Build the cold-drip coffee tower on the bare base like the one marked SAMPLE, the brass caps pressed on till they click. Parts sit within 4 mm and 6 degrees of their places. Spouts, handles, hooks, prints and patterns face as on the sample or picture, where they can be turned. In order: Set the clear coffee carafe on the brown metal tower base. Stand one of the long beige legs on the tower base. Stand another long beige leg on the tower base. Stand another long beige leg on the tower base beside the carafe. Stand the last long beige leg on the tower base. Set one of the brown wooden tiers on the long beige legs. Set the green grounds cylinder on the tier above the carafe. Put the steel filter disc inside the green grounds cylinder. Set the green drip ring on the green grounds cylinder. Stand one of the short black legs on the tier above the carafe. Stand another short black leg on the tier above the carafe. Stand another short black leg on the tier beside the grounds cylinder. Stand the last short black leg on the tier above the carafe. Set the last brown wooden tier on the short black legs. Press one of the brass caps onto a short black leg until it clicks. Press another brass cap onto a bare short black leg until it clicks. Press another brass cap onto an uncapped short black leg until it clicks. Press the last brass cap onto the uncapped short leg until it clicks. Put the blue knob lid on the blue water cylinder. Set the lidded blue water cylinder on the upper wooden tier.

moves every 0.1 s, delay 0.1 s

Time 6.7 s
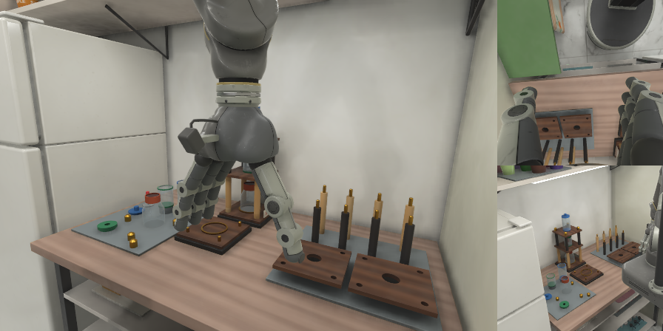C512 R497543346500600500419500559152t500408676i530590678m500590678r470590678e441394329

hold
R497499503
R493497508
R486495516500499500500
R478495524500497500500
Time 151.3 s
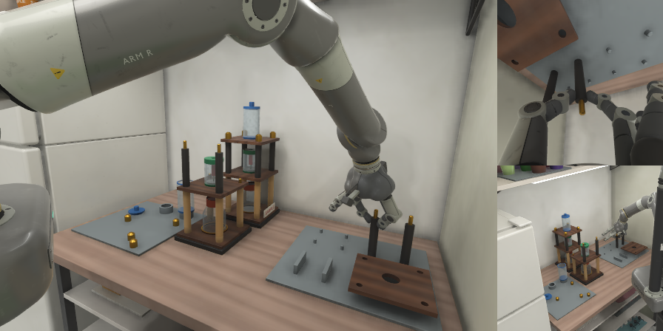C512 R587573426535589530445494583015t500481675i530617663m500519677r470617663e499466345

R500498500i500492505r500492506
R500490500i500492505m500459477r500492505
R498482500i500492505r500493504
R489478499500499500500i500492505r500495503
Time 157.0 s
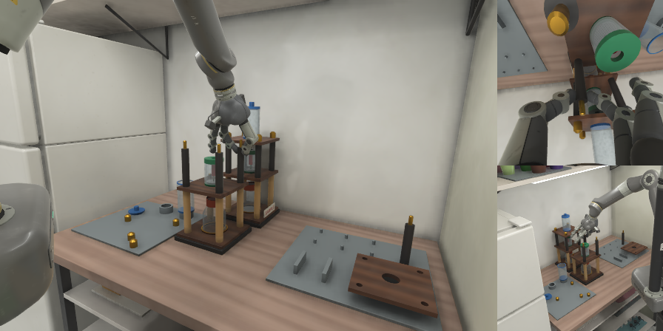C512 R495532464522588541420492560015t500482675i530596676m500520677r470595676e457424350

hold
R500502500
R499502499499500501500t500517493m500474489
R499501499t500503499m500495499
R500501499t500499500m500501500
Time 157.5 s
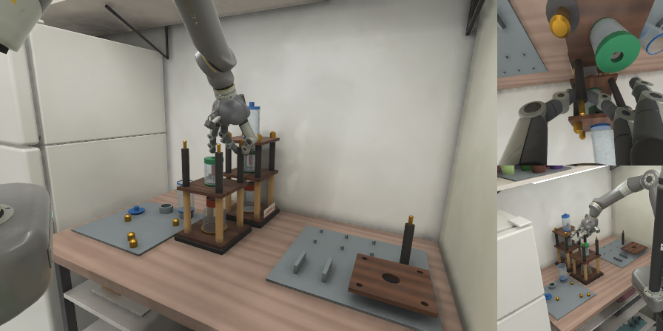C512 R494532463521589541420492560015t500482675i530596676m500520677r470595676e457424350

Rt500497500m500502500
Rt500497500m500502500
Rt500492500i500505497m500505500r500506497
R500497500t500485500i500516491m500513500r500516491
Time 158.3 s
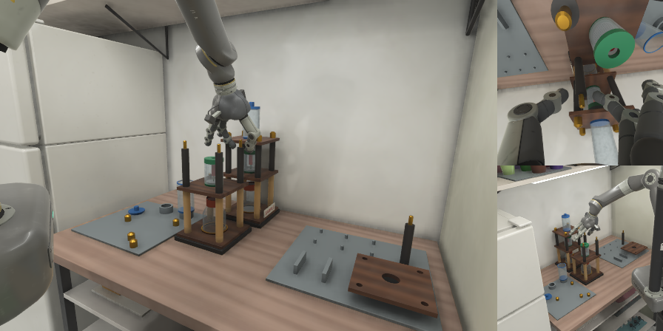C512 R495527463521589540421492560045t500466675i530614665m500534678r470612667e456423349

R520467492500504500500i500506495
R529477489500504499500i500505496r500504496
R537490486500504499500r500501499
R543501484500505500500i500503497r500501499
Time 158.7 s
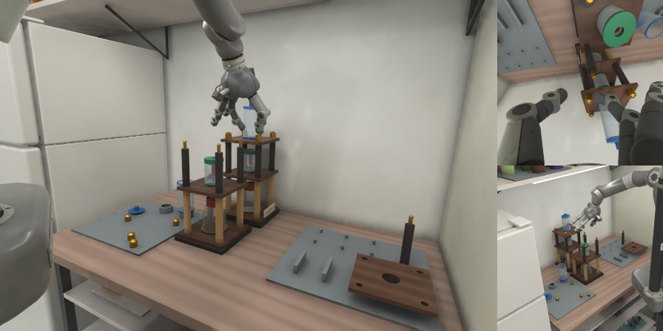C512 R503513459524589539424492564046t500464675i530622659m500534678r470624658e454421344

R546510482500506500500
R546515482500507499500
R545519482500507499500i500503497
R545521482501507499500
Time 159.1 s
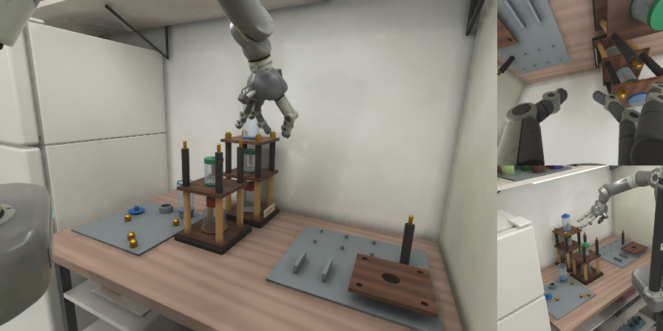C512 R523516451528589537430492571046t500464675i530622659m500534678r470623659e460423342

R546521482501507498500
R545520482500507498500
R544521482500507499500
R545521482500507499500
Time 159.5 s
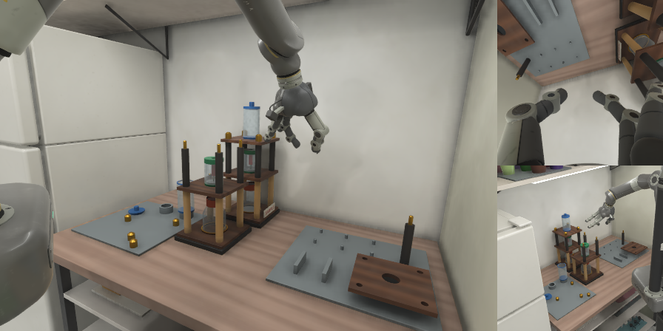C512 R543525442533588534438493578046t500464675i530622659m500534678r470623659e469428342

R546521482500507499500
R545521482501507499500
R544521482501507498500
R545521483500507498500
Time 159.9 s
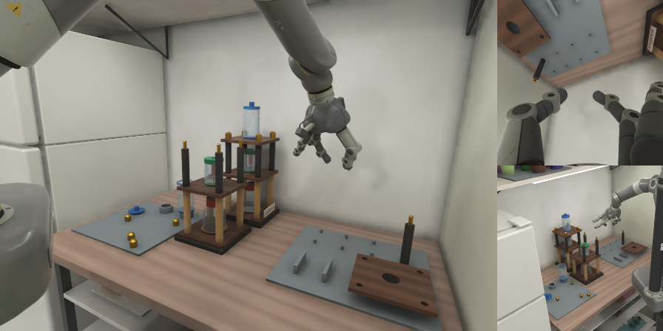C512 R563535434537588531446493584046t500464675i530622659m500534678r470623659e478436343

R545521483500506499500
R545521483500506499500
R545521482501506498500
R544520482501505498500
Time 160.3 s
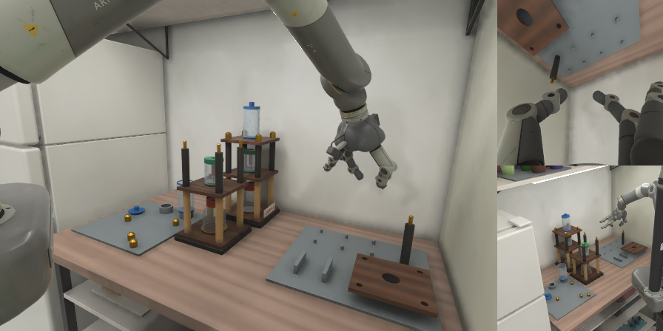C512 R583544425541587527455494589046t500464675i530622659m500534678r470623659e488447344

R542520483500505499500
R536520486500504499500
R525519491500503499500
R514516495
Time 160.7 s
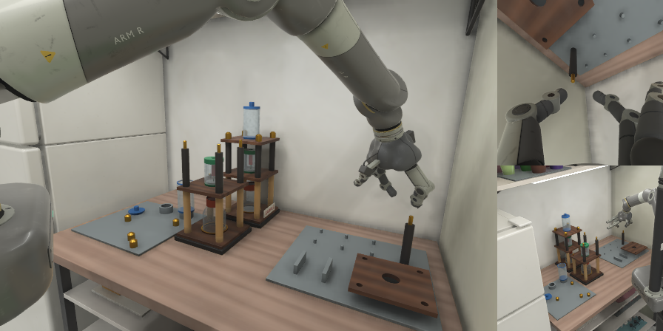C512 R601554418543587524461494592046t500464675i530622659m500534678r470623659e497460345

R505510498
R501506500
hold
hold
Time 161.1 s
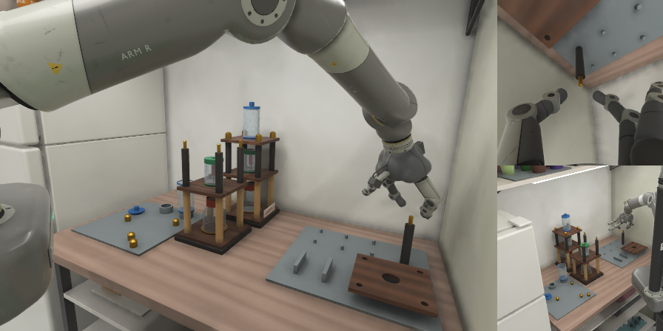C512 R605559416544587523463494593046t500464675i530622659m500534678r470623659e499465346

hold
R500508500t500501500i500503497m500498500
R500517501t500504500m500496500
R500525502501500500500m500496500
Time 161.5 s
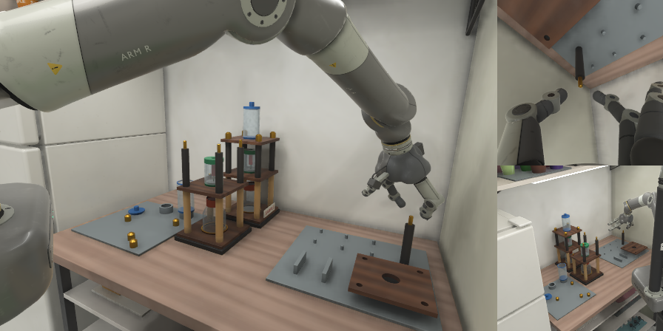C512 R605560416544587523463494593046t500464675i530622659m500534678r470623659e499466346

R500526502t500504501i500503497m500496501e506514499
R500522500t500503501m500496501
R500516500t500504500m500495500
R500508500t500505500m500494499
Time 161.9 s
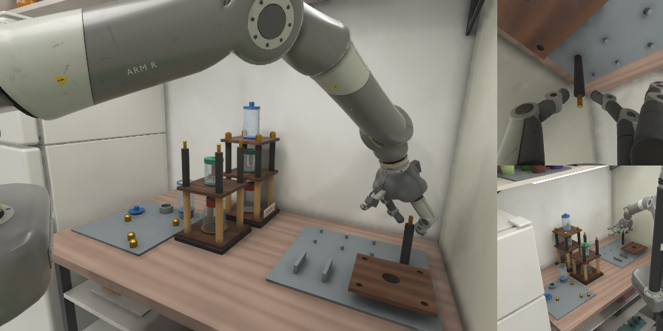C512 R605571417544586524463493593037t500469676i530621660m500529679r470623659e501472346

Rt500505500m500494500
Rt500505500m500495500
Rt500505500m500495500
Rt500505500m500495500
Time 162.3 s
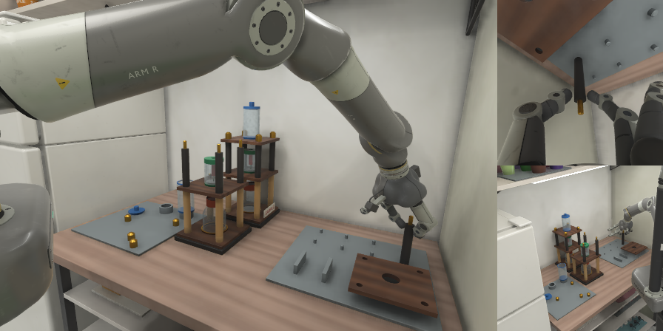C512 R605573417544586524463493593025t500474676i530621660m500522678r470623659e502473346

Rt500505500m500495500
Rt500501500m500499500
Rt500510496i500502498m500483493r500499500
Rt500520491i500498501m500468484r500496503
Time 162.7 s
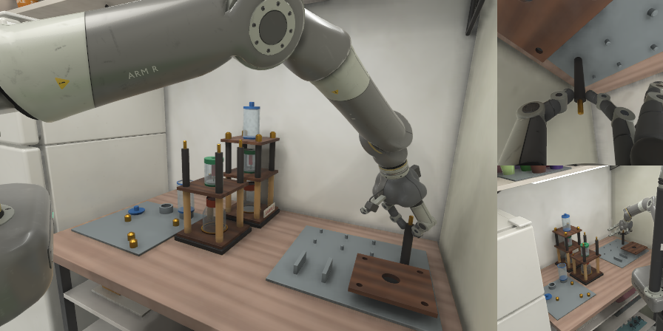C512 R605573417544586524463493593019t500477676i530621660m500519679r470623659e502473346

Rt500528486i500495504m500458475r500493506
Rt500527487i500494505m500460477r500494505
Rt500527487i500495504m500459476r500495504
R500498500i500496503r500495503
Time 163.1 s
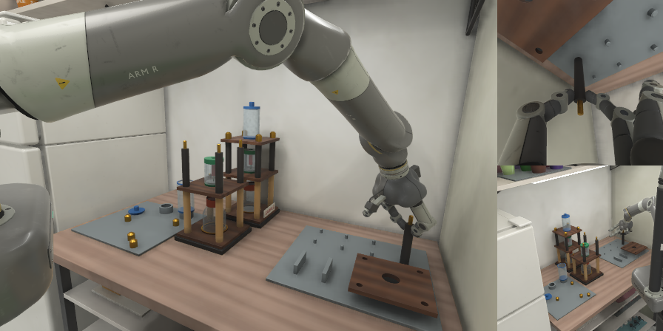C512 R605573417544586524463493593015t500479675i530613667m500517677r470614666e502473346

R500490500r500496503
R498479500
R491467502
R482460503
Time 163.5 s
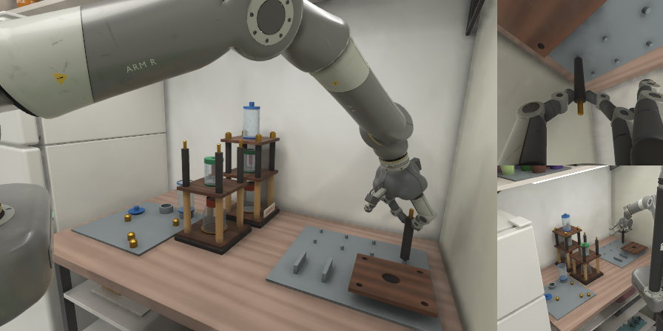C512 R604567417544586524463493592015t500479675i530609669m500517677r470608670e501470346

R470459505500499500500i500498501r500499500
R462463507499498500500
R457468508499497500500
R454473509500497501500i500497501r500504498
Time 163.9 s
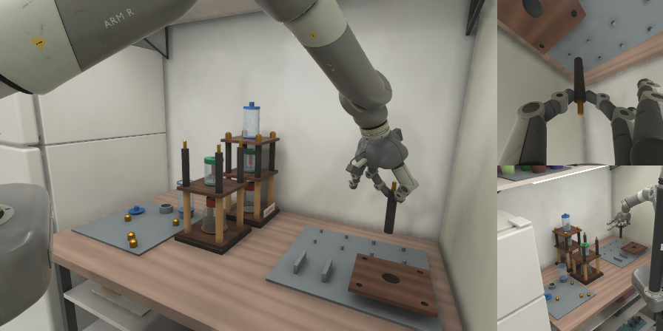C512 R590549420545586525461494592015t500479675i530607671m500517677r470603673e492453344

R452475508500497501500i500496502
R451475508499496501500i500495503
R451476509499496501500i500494503
R451476510500496501500
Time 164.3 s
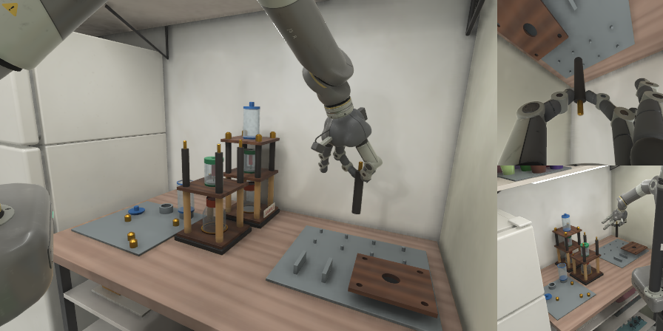C512 R569538424543586527456494589015t500479675i530603673m500517677r470607671e479437342

R451476509500495501500r500499500
R451476509500495501500i500497501
R451477509500495501500i500497501r500497501
R451477509499495501500i500497501r500495503
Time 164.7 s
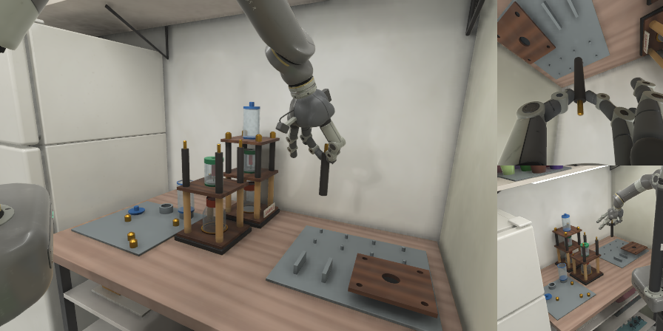C512 R548528429541586530450494586015t500479675i530597675m500517677r470606671e465425339

R451476509499495501500r500493504
R451476510500495501500
R451477510500495500500
R451478512500495500500
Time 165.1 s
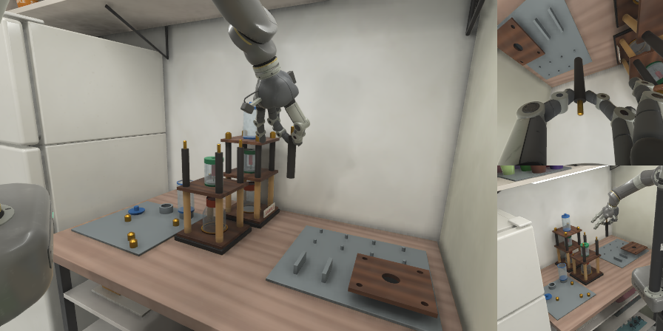C512 R526517433539586533443494582015t500479675i530595676m500517677r470599675e451417336

R452480517500495501500
R452481520499495501500
R454484523499495501500
R454485526500495501500
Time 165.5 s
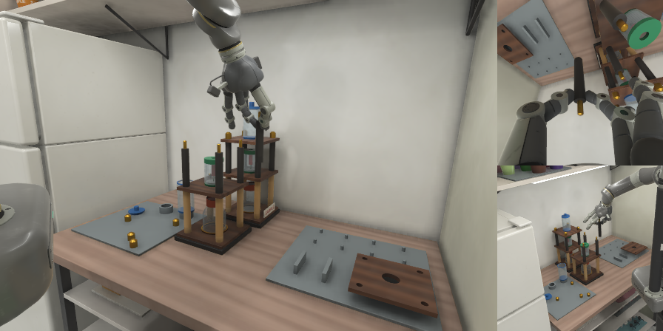C512 R505508441536586535437494578015t500479675i530595676m500517677r470599675e438413335

R457488530500496501500
R459491534500496500500
R461495538500495500500
R463499540500495501500e514508523
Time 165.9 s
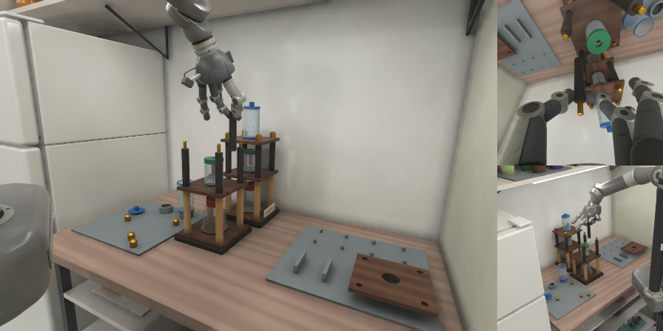C512 R486504456533586538432494573015t500479675i530595676m500517677r470599675e436413338

R465507540500496501500e515511527
R469516537501496500500e511513530
R474526530501496500500e509513528
R481533522501497500500
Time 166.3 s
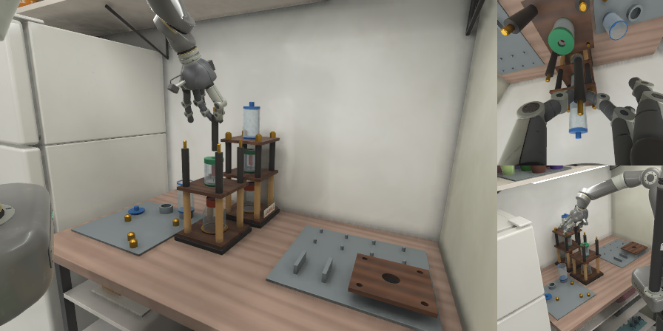C512 R472508473530587539428494569015t500479675i530595676m500517677r470599675e442418350

R490533512501498500500
R495528504500498500500
R499518500
R500510499
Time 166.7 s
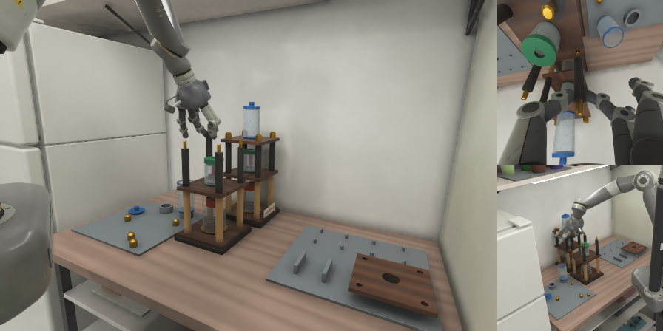C512 R467522478529587540426494567015t500479675i530595676m500517677r470599675e445423359

R501504499
hold
hold
hold
hold
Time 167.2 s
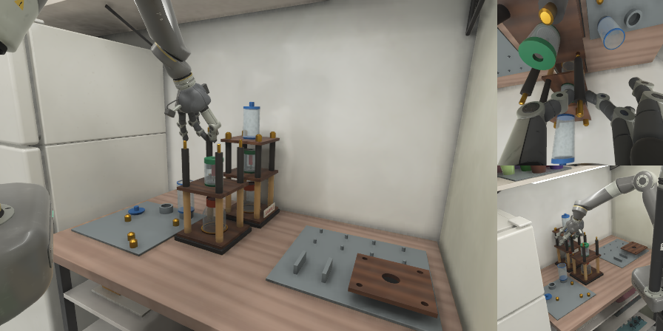C512 R467524478529587540426494567015t500479675i530595676m500517677r470599675e445423360

R500500500
R500502500
R500504500
R500505499
R500505499501500499500
R500505499
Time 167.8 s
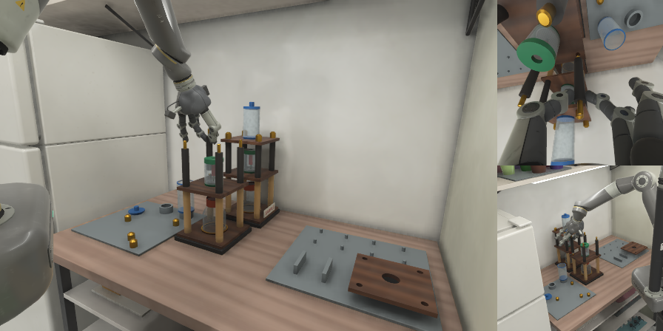C512 R467525478529587540426494567015t500479675i530595676m500517677r470599675e445423360

R500505500500500500500
R500505500
R500505500
R500505500
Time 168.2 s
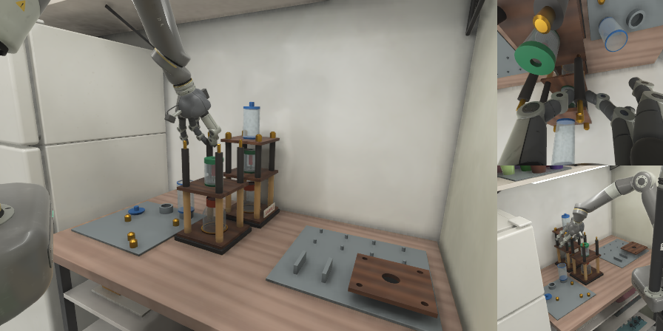C512 R468528478530586541426494567015t500479675i530595676m500517677r470599675e445424361

R500505500
R501506500
R501507499
R500508499
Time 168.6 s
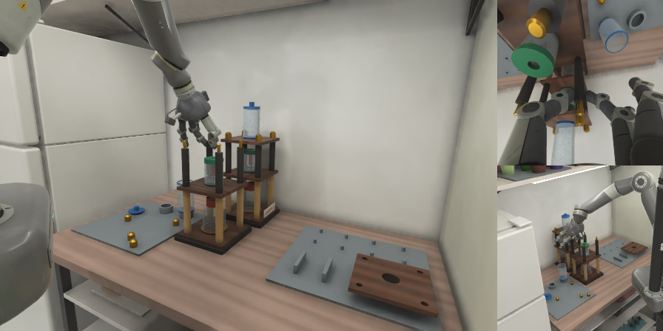C512 R468529478530586541426494567015t500479675i530595676m500517677r470599675e445424362

R500509499
R500510500
R501511500
R501511499
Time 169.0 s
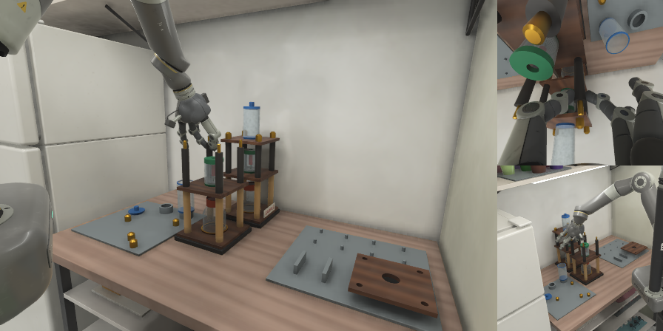C512 R467531478530586541426494567014t500480675i530595676m500517677r470599675e445425363

R500511499
R500512499
R500514500
R501501501500500500500
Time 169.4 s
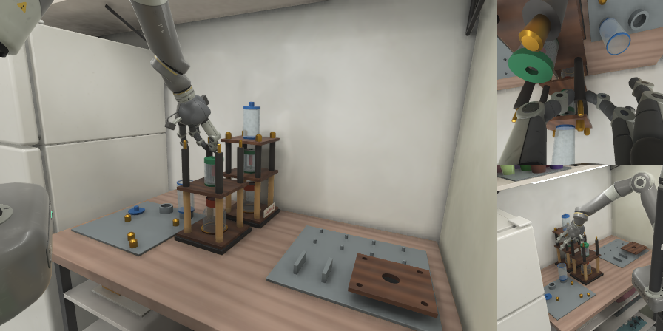C512 R468532478530586542426494567014t500480674i530595676m500517677r470599675e446425363

R500501501499500500500
R500502501
hold
hold
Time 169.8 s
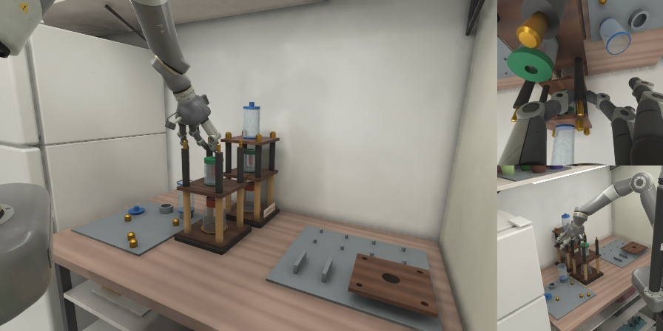C512 R468532478530586541426494567014t500480674i530595676m500517677r470599675e445425363

hold
R500501499499500501500t500524489m500463480r500499500
Rt500511496m500482493
Rt500499500m500499500r500501500
